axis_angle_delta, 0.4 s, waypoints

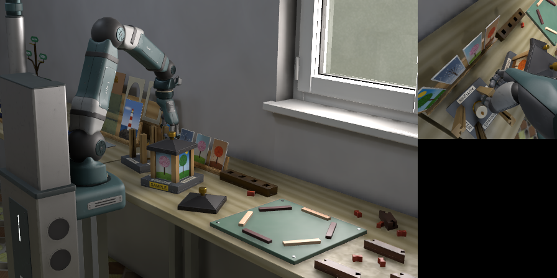R 481 220 129, -1 60 -80, 0 -80 -60, 12, tips 18 49 119, 24 74 97, 5 76 103. Base. Camera -761 -1630 710, 60 76 -26, 79 -62 1

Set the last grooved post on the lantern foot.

position: -0.3 0.5 -0.5; rotation: 0.93 0.35 -0.14 0.2; gripper: 0.0; thumb: 0.1 0.6 -0.3; index: 0.0 -0.1 0.0; middle: 0.0 -0.1 0.0
base: 0.0 0.0 0.0
